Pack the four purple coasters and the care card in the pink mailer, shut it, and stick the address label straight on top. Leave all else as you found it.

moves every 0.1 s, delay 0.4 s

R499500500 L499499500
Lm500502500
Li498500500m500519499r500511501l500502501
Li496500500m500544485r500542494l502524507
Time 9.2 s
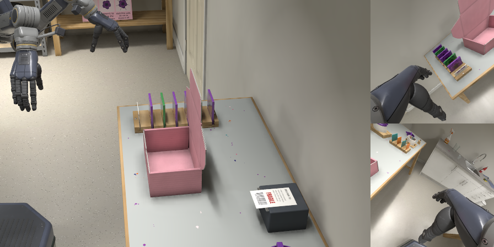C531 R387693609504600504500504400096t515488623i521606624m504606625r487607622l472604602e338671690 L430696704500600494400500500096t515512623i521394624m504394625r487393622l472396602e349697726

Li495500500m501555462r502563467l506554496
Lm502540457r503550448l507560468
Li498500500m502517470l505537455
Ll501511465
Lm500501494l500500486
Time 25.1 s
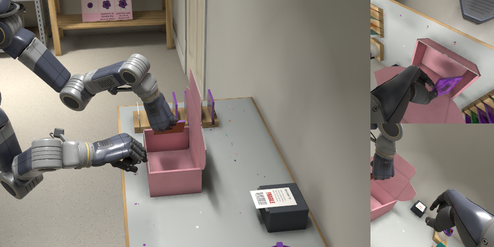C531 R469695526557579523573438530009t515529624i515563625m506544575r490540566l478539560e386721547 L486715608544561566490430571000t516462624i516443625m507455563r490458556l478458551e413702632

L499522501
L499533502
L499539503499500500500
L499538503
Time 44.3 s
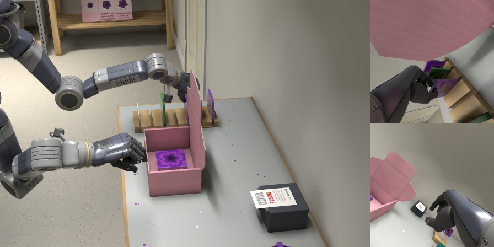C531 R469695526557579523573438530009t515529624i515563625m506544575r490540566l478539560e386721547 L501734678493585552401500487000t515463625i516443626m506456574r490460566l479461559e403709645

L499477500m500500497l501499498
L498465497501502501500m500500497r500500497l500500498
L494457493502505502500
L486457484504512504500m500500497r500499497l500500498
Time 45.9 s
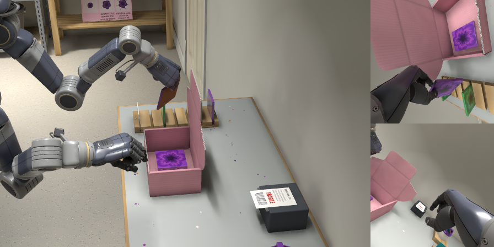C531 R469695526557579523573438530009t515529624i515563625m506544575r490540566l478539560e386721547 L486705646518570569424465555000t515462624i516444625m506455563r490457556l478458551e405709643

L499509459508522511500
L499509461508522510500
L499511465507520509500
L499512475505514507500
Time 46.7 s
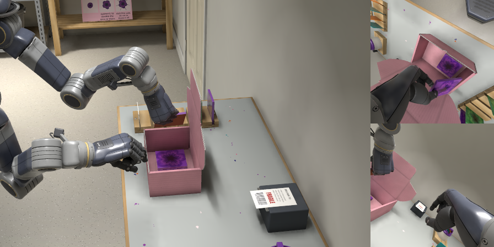C531 R469695526557579523573438530009t515529624i515563625m506544575r490540566l478539560e386721547 L486713610544561566488431572000t515462624i516444625m506454562r490457556l478458551e413702634

hold
hold
hold
hold
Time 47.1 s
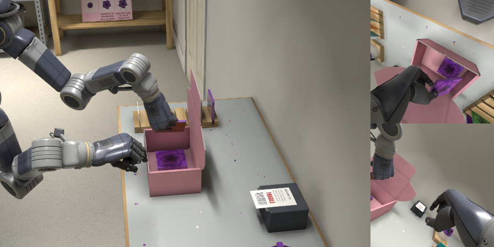C531 R469695526557579523573438530009t515529624i515563625m506544575r490540566l478539560e386721547 L486715608546561565492430571000t515462624i516444625m506454562r490457556l478458551e413702633

L499499501
hold
hold
hold
L499512501
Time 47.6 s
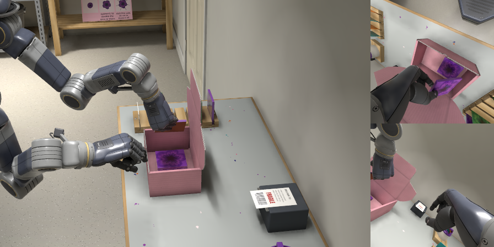C531 R469695526557579523573438530009t515529624i515563625m506544575r490540566l478539560e386721547 L486715608546561565492430571000t515462624i516444625m506454562r490457556l478458551e413702633

L499526502
L500536503
L500540503
L499533501
L499523498
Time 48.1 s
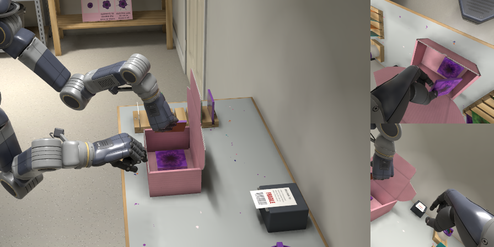C531 R469695526557579523573438530009t515529624i515563625m506544575r490540566l478539560e386721547 L486718608546561565492431571000t515462624i516444625m506454562r490457556l478458551e412703634

L500519493
L500518488
L500518488
L500516491
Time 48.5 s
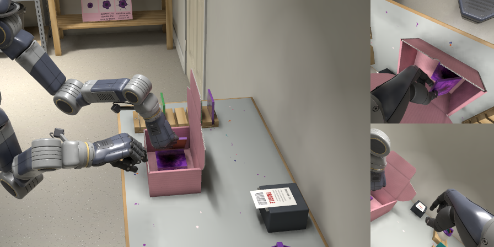C531 R469695526557579523573438530009t515529624i515563625m506544575r490540566l478539560e386721547 L487735609545561565491430571000t515462624i516444625m506454562r490457556l478458551e406708635

L499509495
Lt504491497
hold
L499500501
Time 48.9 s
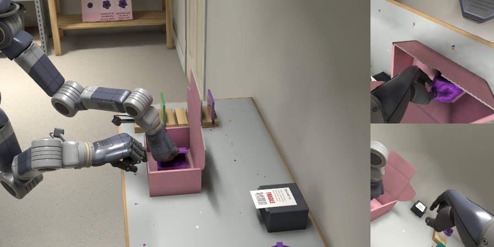C531 R469695526557579523573438530009t515529624i515563625m506544575r490540566l478539560e386721547 L487742605545561565492430571000t514461624i516443626m506454562r490457556l478458551e405708633

Lt503493498i501509497
Lt501498499i500503499
L499501501t500501500i500499500
Lt500502500i500498500
L499501501t501504500i500498499
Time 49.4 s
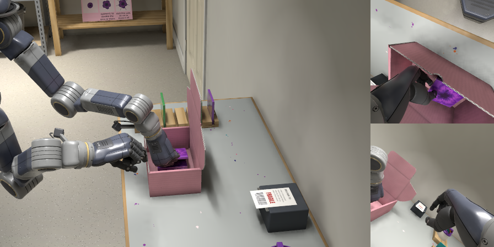C531 R469695526557579523573438530009t515529624i515563625m506544575r490540566l478539560e386721547 L487745603546561565492430571000t513461624i516443626m506454562r490457556l478458551e405709632

L499501500t501505500i500497499
L499501500t501507500i499495499m500502504r500502504l500501504
L499501500t501505501i499495500m500503505l500501503
L499500499m500501505r500502507l501502505
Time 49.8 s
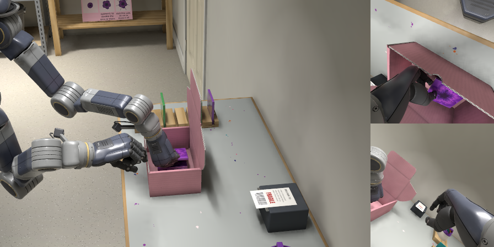C531 R469695526557579523573438530009t515529624i515563625m506544575r490540566l478539560e386721547 L487746604545561565492430571001t513463624i516440626m506454562r490457556l478458551e405709633

L500500495t501502501i499499500m500500503r500501504l500500503
L500499492t501501500i499501500m500500502r500500504l500500503
L500498492m500500502r500500502l500500503
L500497492i500503500m500500502r500500502l500500502
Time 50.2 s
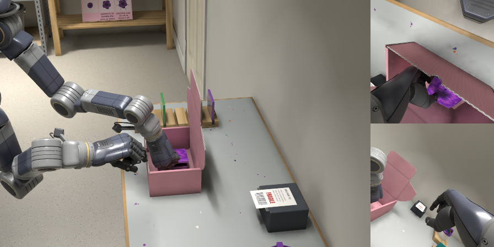C531 R469695526557579523573438530009t515529624i515563625m506544575r490540566l478539560e386721547 L487746603545561565492430571009t514469624i515434625m506457567r490459559l478459554e405709633

L499491495m500500502r500500502
L499484500500499500500i500504499m500500502l501500501
L499473504499498499500m500500502
L498464509497496499500i500503499m500500502r500501501
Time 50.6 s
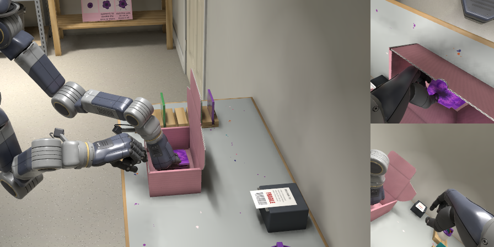C531 R469695526557579523573438530009t515529624i515563625m506544575r490540566l478539560e386721547 L488746600546561565492430571011t515471624i515433626m506457569r490459564l478460558e406707630

L495462521493491498500m500500502l500501501
L493465534490485496500m500500502
L492473543488481495500i500502500m500499502
L492480547486479495500i500501500
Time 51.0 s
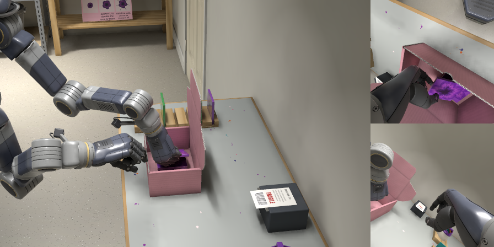C531 R469695526557579523573438530009t515529624i515563625m506544575r490540566l478539560e386721547 L488737600545561565490431572009t515471624i515435625m506457571r490459566l479460559e408706630

L492485547486479495500i500499500
L494488546486479495500
L495490546486479495500
L495492546486479495500
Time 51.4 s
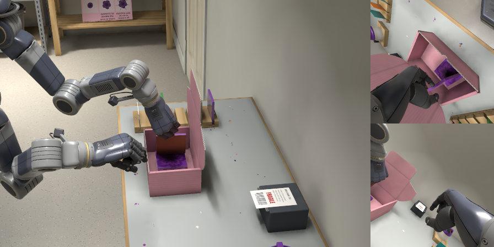C531 R469695526557579523573438530009t515529624i515563625m506544575r490540566l478539560e386721547 L485724615533570563468445577009t515471624i515437625m506457574r490460567l478461560e406708636

L498493545487479495500
L502494544487479495500
L508494542486479496500
L515494540486479496500
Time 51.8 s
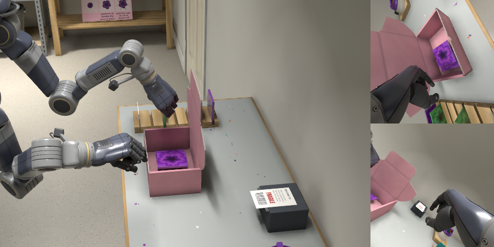C531 R469695526557579523573438530009t515529624i515563625m506544575r490540566l478539560e386721547 L482719636520581555440466572010t515471624i515436625m506457574r490460567l478461560e400712642

L522495537487478497500
L528496535487478497500
L534496532487479497500
L540497529488478498500
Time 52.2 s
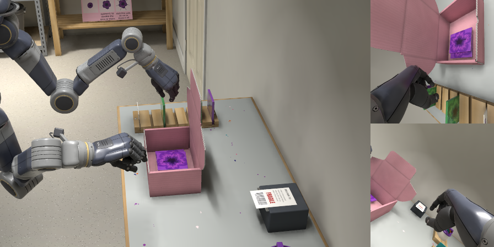C531 R469694526557579523573438530009t515529624i515563625m506544575r490540566l478539560e386721547 L485717657509592538415487551010t515471624i515436625m506456574r490460567l478461560e400711646

L544499527488478498500
L546502525488479498500
L543505523489481498500
L536509518491484498500
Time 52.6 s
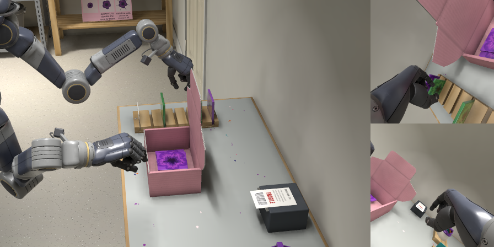C531 R469695526557579523573438530009t515529624i515563625m506544575r490540566l478539560e386721547 L498716669502597522403496525010t515471624i515436625m506456574r490460567l478461560e407705649

L522513511495489499500
L510514504498495499500
L503509501
L500503500500499499500
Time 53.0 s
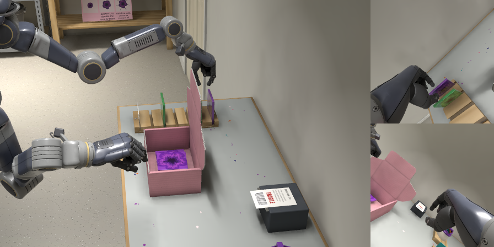C531 R469695526557579523573438530009t515529624i515563625m506544575r490540566l478539560e386721547 L517718680499600504400499494010t515471624i515436625m506456574r490460567l478461560e420690653

hold
hold
hold
hold
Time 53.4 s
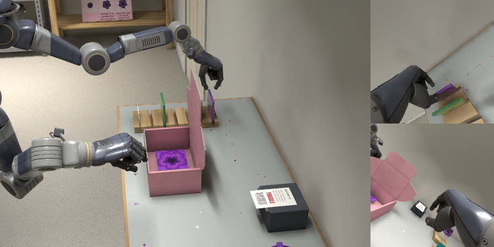C531 R469694526557579523573438530009t515529624i515563625m506544575r490540566l478539560e386721547 L522723682500600500401500487010t515471624i515436625m506456574r490460567l478461560e424683655

hold
L498498498
hold
L499499499
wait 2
